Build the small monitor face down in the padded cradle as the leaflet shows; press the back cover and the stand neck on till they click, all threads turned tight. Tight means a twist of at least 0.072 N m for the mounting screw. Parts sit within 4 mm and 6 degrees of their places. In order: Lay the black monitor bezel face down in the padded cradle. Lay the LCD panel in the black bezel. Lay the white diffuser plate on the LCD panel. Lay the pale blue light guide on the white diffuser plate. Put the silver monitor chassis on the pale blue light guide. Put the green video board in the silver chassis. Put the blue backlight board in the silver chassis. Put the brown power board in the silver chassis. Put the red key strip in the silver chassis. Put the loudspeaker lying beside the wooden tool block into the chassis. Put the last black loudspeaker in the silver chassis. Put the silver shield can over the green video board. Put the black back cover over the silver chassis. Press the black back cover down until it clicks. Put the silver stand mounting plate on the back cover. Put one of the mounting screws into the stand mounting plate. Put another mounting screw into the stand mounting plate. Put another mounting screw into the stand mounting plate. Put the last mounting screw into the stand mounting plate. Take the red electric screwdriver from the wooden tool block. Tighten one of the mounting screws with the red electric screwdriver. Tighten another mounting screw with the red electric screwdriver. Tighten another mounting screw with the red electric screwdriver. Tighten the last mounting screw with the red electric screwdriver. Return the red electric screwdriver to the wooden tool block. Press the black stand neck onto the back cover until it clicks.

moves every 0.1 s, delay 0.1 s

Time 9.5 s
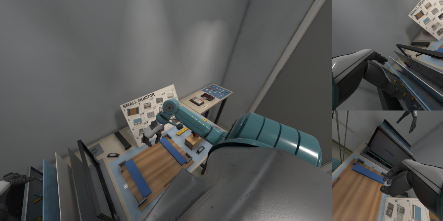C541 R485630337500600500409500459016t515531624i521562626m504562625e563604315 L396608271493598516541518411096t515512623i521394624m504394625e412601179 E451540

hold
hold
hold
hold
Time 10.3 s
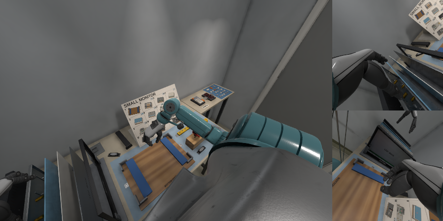C541 R487630337500600500408500460016t515531624i521562626m504562625e565603314 L397608273493598516540518410096t515512623i521394624m504394625e412601180 E452541

E593540
E606545
E598541
E571530
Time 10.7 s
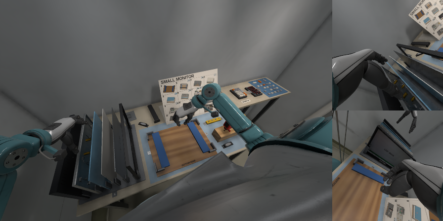C551 R529627336500600500400500498016t515531624i521562626m504562625e593600286 L422604310500598518503518402096t515512623i521394624m504394625e401597219 E474550

hold
hold
hold
hold
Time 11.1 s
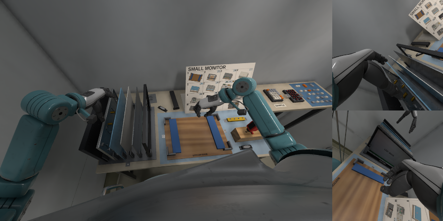C555 R549625330500600500401500516016t515531624i521562626m504562625e601598269 L438602325503598517485518403096t515512623i521394624m504394625e401596239 E484554

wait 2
R499500500500500501500
R494500501500499504500
R487499502500498509500
R474499505501497518500
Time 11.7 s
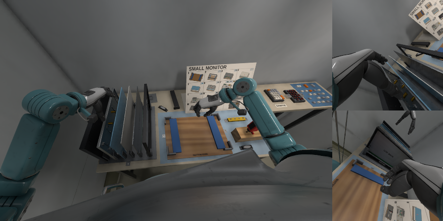C555 R547625331496600500401496516016t515531624i521562626m504562625e601599268 L439602325503598517484518403096t515512623i521394624m504394625e401596240 E484554

R462499507501496526500
R451499509502495533500
R446499510502494537500
R443500511502494538500
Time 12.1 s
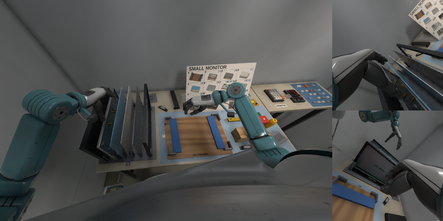C555 R529624333457590500410458509016t515531624i521562626m504562625e591604268 L439602325503598517484517403096t515512623i521394624m504394625e401596240 E484554

R442501510502494538500
R442501510502494537500e452504520
R445502510501494536500e457495530
R452503509501495530500e458490533
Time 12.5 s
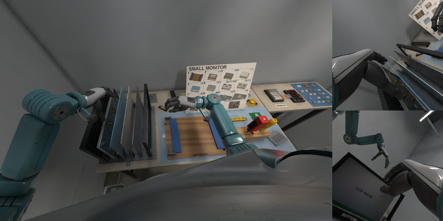C555 R503623338416555495445416501016t515531624i521562626m504562625e571609273 L439602325503598517484518403096t515512623i521394624m504394625e401596240 E484554

R457503507501497524500e458485533
R465502503501498516500
R476501500
R487501499
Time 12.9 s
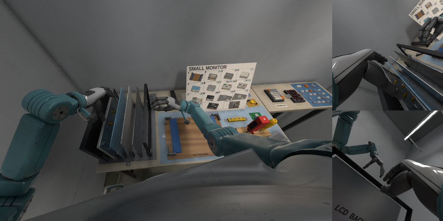C555 R486622339404526491475403498016t515531624i521562626m504562625e554603287 L439602325503598517484518403096t515512623i521394624m504394625e401595240 E484554

hold
hold
hold
hold
R495501499
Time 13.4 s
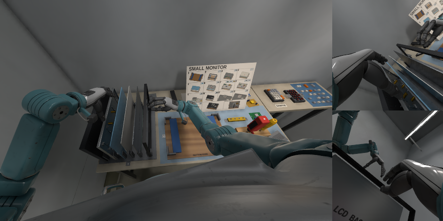C555 R483622339404526491474404498016t515531624i521562626m504562625e552602288 L439602325503598517484518403096t515512623i521394624m504394625e401595240 E484554

R489501498500500501500
R485500498
R485500498
R488500499
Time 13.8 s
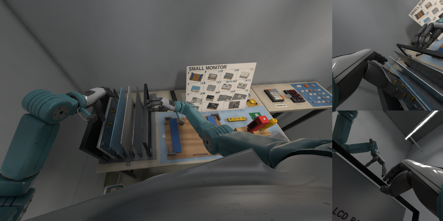C555 R479623339404525491475403498016t515531624i521562626m504562625e549602288 L439602325503598517484517403096t515512623i521394624m504394625e401595240 E484554

R491500499
R495500500
hold
hold
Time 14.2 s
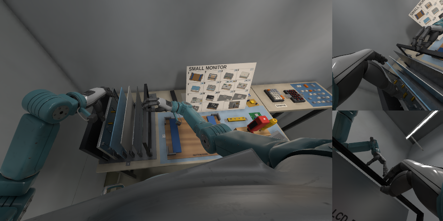C555 R476623338404525491475403498016t515531624i521562626m504562625e547601289 L439602325503598517484518403096t515512623i521394624m504394625e401595240 E484554

Rt500503500i500496500m500498500
R500500500t500505500i500494500m500495500
Ri500494500
Rt500504500i500497499m500495500
Rt500504500i500499499m500501500
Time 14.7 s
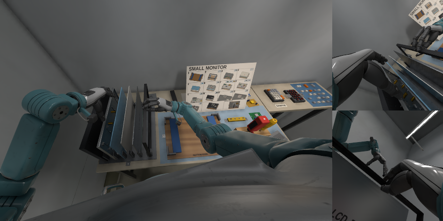C555 R476622338404525491475403497008t515535624i521559626m504559625e547601289 L439602325503598517484518403096t515512623i521394624m504394625e401595240 E484554

Rt500502500m500501500
Rt501507498i499492498m500497499
Rt501507497i499491498m500495498
Rt501508497i499490497
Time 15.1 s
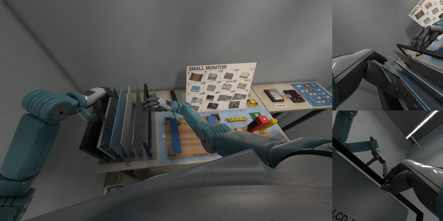C555 R476622338404525491475403498004t515539624i521558626m504559626e547601289 L439602325503598517484518403096t515512623i521394624m504394625e401595240 E484554

Rt501507497i499491497m500495498
Ri499490497
Rt501509497
Rt501510496i500489496
R500500500t501511496m501495498 L500500501500501500500t500498501i500502501m500503500
R500495500t501512495i500488495 L502501502499504500500t500492501i500508501m500508500
R500487500t501514495 L505503503499509501500t500489501i500511501m500512500
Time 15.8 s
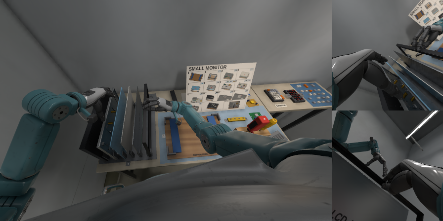C555 R476622338404525491475403498001t515540623i521556626m504557625e547601289 L439602325503598517484518403096t515512623i521395624m504394625e401595240 E484554

R500472500t502516493i499488495 L510506505498517501500t500488500i500513500m500512500
R501460500t502518493m500495498 L515508507497525502500t500488500i500511500m500512500
R502453500500501500500e513508487 L518510509496531502500t500488500i500511500m500512500
R506454502498502498500t503520492i498489496m500494498e524507492 L520511511496534502500t500486500i500512500m500512500
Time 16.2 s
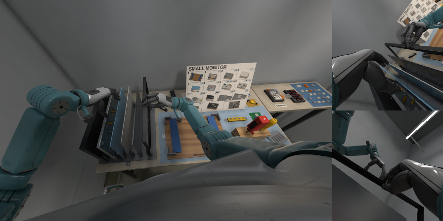C555 R476612338404526491474404498000t515539623i522553625m505556625e549605283 L443605327504599513462514409074t515498624i521410625m504408625e399593243 E484554

R523467506492508492500t504521491i498488495e539509487 L521511511496535503500t500487500i500512500m500512500
R542481510486515484500 L521511511496535503500t500489500i500512500m500512500
R556490513482520479500t505523490i498488495m500492497 L521511510497535504500t500490500i500512500m500512500
R561493515480522477500t505524489i498487494 L521512510498535504500t500491500i500512500m500512500
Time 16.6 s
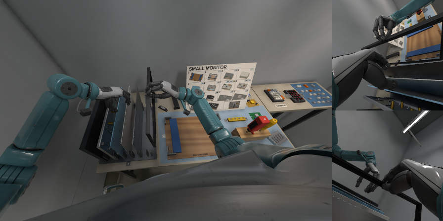C555 R485598341408539498461409512000t514539623i522552625m505556625e565608277 L451610331505600504422506438044t515483624i521424626m504423625e402587255 E484554

R561495517479523476500t506526488m500492496 L521512510498534504500t500491500i500506500m500505500
R560495517479523476500 L519512509498531504500t500497500i500504500m500505500
R560495518479523476500t507528486i499486493m500492496e555466506 L512512506499521503500t500497500
R559496518479523476500e541467511 L505511502500510502500t500498499i500503499
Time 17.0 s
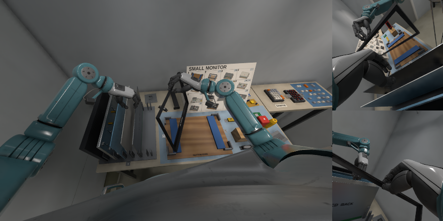C555 R511598348429570510443435551000t514539624i520552625m504555625e594600275 L460615335500600500402500482024t515473624i521434626m504433625e412580269 E484554

R558497519479523476500t507530485i500484493m501492496e530467517 L500507500t501489498i500508498m500504499
R556500519479523476500 Lt500499500i500501500m500501500
R547513517481521478500t508532484i502483493m501492497 Lt500494499i500504499m500503499
R534530512484518481500t506531483i497482491m500491496 Lt499504501i500496501m500498500
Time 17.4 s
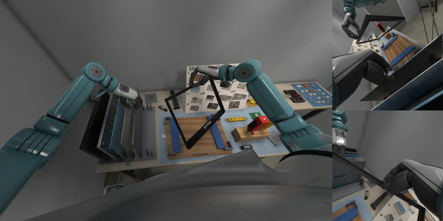C555 R537598356461592504450475583000t515540623i522552625m505555624e608587281 L461618336498600500400498491014t516467623i521440624m504437625e415579272 E484554

R517549506487514484500
R504562503489511487500t507532482i500480490m500490495
R498569501491510489500t506533481
R497570501491510489500
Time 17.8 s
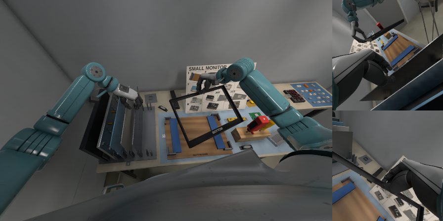C555 R547616359483598491467503594000t515541623i522552625m504555625e606586285 L461618336498600500400498491019t515470624i521436625m504436625e414579272 E484554

R497571500491509489500t507534481i499478489m500489495
R497570500491509489500
R497567500492508490500
R497560501493507492500
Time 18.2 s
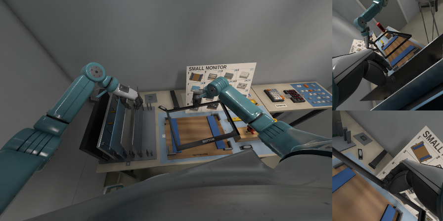C555 R547646359496598480482519596000t515541623i520553625m503554625e595594286 L461618336498600500400498491020t515471624i521436625m504435625e414579272 E484554

R498543500496505495500
R498525499
R499511499500500499500
hold
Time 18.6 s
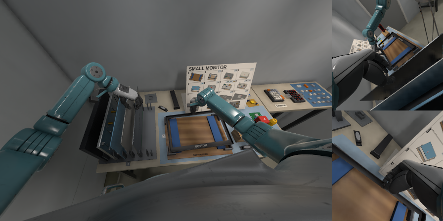C555 R547664359502596474491527596000t515541623i520553625m503554625e585598287 L461618336498600500400498491020t515471624i521436625m504435625e415579271 E484554

hold
Rt506535480m502491495
R500500500499500501500
R500503500497501501500
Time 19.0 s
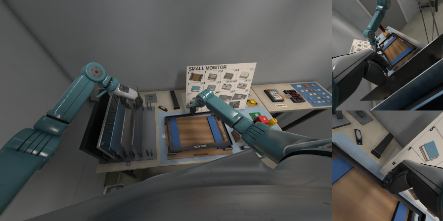C555 R547665359503596473491527596000t516541623i520553625m503554625e585598287 L461618336498600500400498491020t515471624i521436625m504435625e414579272 E484554

R501507500496501502500
R502512500494501503500
R502514500494501503500
R501513500496501502500
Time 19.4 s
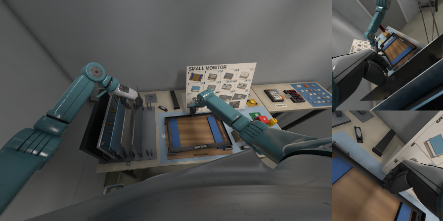C555 R547669359499594467492533594000t516541623i520553625m504554625e583598289 L461618336498600500400498491020t515471624i521436625m504435625e414579272 E484554

R500511500499501501500
R500508500
R500507500501500500500
hold
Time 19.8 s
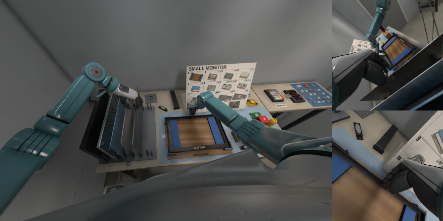C555 R547673359497594466492534594000t516541623i520553625m504554625e580598290 L461618336498600500400498491020t515471624i521436625m504435625e414579272 E484554

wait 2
Rt503519492i499488495m500495498
Rt501500500i500499500m500499500
Rt500499500i500501500m500501500
Rt500499500i501502500m500502500
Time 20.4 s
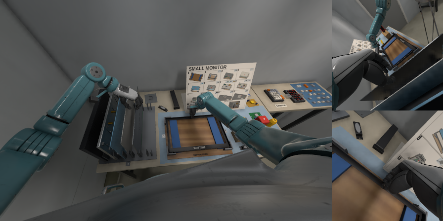C555 R547674359497594466492533594000t515540624i520553626m504554625e580598290 L461618336498600500400498491020t515471624i521436625m504435625e414579272 E484554

Rt501499500i500502500m500503500
R500501499t501498500i500503500m500503500
R500501500t501494500i500508500m500506500
Rt500493500m500504500
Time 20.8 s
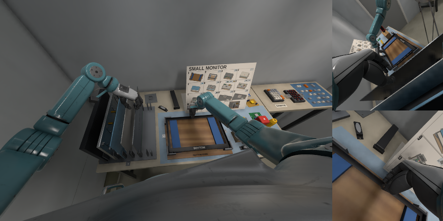C555 R547674359497594466492534594004t515537624i520556626m504558625e580599290 L461618336498600500400498491020t515471624i521436625m504435625e414579272 E484554

Rt500492500i501505500m500503500
Rt500496501i500501500
Rt500500501i500499500
hold
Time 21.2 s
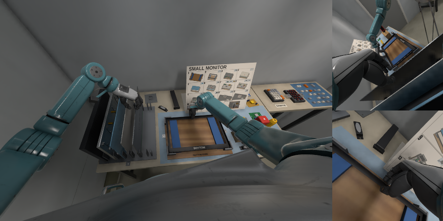C555 R547674359497594466492534594017t515530624i521562626m504561625e580599290 L461618336498600500400498491020t515471624i521436625m504435625e414579272 E484554

Rt500502500
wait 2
L503506499
L506512498
L505517499
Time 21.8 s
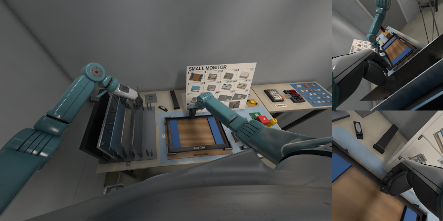C555 R547674359497594466492534594014t515532625i521562626m504561625e580599290 L461618336498600500400498491020t515471624i521436625m504435625e415580271 E484554

L501518500
L500516500
L500513500
L500507500
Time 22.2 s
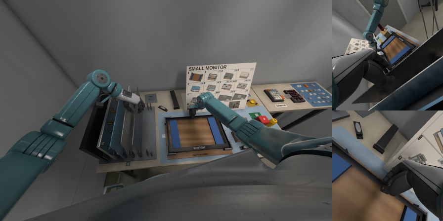C555 R547674359497594466492534594014t515532625i521562626m504561625e580599290 L462626335498600499400498491020t515471624i521436625m504435625e416582270 E484554

hold
hold
Lt500497500i500503500m500502500
Lt500495500i500505500m500504500
Lt500495500i500505500m500504500
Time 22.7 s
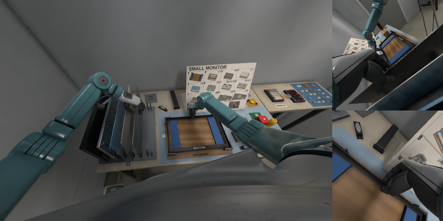C555 R547674359497594466492534594014t515532625i521562626m504561625e580599290 L462627335498600500400498491019t515470624i521436625m504436625e417583270 E484554

Lt500495500i500505500m500505500
Lt500496500i500505500m500505500
Lt500496500i500505500m500505500
Lt500496500i500506500m500505500
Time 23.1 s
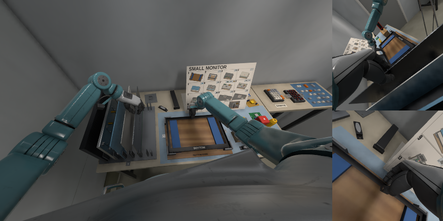C555 R547674359497594466492534594014t515532625i521562626m504561625e580599290 L462627335498600500400498491007t515465624i521443626m504441625e417583270 E484554

Lt500496500i500505500m500505500
Lt500496500m500505500
Lt501493498i499506498m500501499
Lt502479491i499514493m500505496
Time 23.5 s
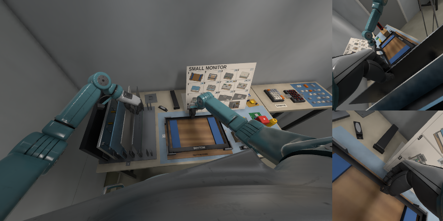C555 R547674359497594466492534594014t515532625i521562626m504561625e580599290 L462627336498600500400498491000t515462625i521447626m504447626e417583270 E484554

Lt504466482i498522488m501509494
Lt505464480i497525486m501511494
R500499500 L500498500m501511494
R500492500 L500493500i497526486
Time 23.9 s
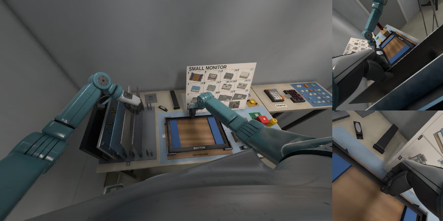C555 R547674359497594466492534594014t515532625i521562626m504561625e580599290 L462627335498600500400498491000t515459624i522448625m505447624e417583270 E484554

R500485498501499499500t500498500i500503500m500503501 L500486500
R500478491502496493500t500496500i500505500m500505501 L500473500
R500475483504491486500t500496500m500505500 L500461500
R500475473507486478500 L500454500
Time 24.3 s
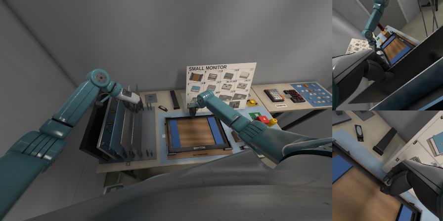C555 R547668358502595468491532594018t515530625i521564626m504564626e583598288 L462622335498600500400498491000t516459624i521448626m506447624e416581271 E484554

R500479465509482472500 L500451500500501499500
R499481462510480469500 L501445498500502497500
R498483462510480469500 L501439495499504495500
R498484463510480469500 L501435494498506493500
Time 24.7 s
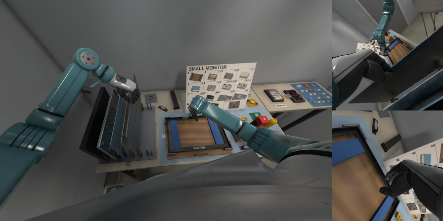C555 R549659345542589485479525594024t515528625i521566626m504567625e589599283 L462601335500600500400500492000t516459624i521448626m506447624e413574274 E484554

R497485464510479468500 L501434494498507492500
R496487465510479468500 L501434494498507492500e498466513
R494489466510480468500 L501434493498507492500e497462512
R493490468511480468500 L501435494497507491500e497458510
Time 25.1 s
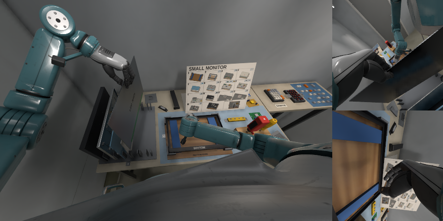C555 R549651331577562516462524589024t515528625i521566626m504567625e589601279 L463574333511599497401511501000t515459624i521448625m506447624e413562280 E484554

R493491471511480470500e491509488 L501440498497507491500e500456509
R492493477510482474500e493511479 L498459510498507491500e506460509
R492495482508485478500e494511475 L495479520498508491500e516465510
R492497485508486480500e496510475 L493491524498508491500e525467511
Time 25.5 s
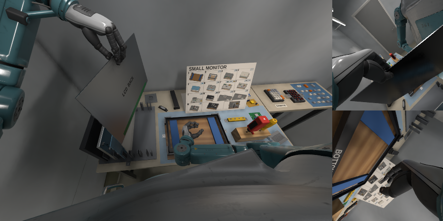C555 R547646321586522546449529581024t515528625i521566626m504567625e585605274 L464550332523597492403524511000t515459624i521448625m506447625e413545284 E484554

R490497484509484478500e497509472 L498495505498509488500e510486504
R487496482512481474500e498508468 L506499479498511486500e486513495
R482496481514479472500e498505477 L510504457497513485500e470534486
R479496483515478472500e498502492 L512509448496513484500e470544482
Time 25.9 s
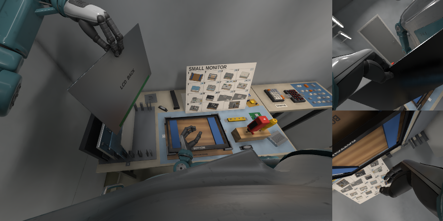C555 R542643314574487566442537573024t515528625i521566626m504567625e584609262 L464548334537592485411540523000t515459624i521448626m506446625e416540285 E484554

R476496487516477473500 L512524454496512485500
R474496489516477474500 L511539466496511487500
R471496490518476475500 L507540478497508489500
R468495491519476477500 L504531487498505493500
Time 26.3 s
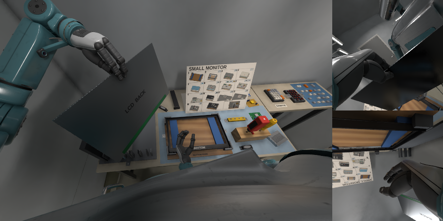C555 R530640309537448577436546562024t515528625i521566626m504567625e583609261 L469557315552582474426558535000t515459624i521448626m506446625e408559278 E484554

R465492491521476479500 L502517493499503496500
R463489490523475482500
R461486489525475485500
R460484488526475487500 L500500501499500500500
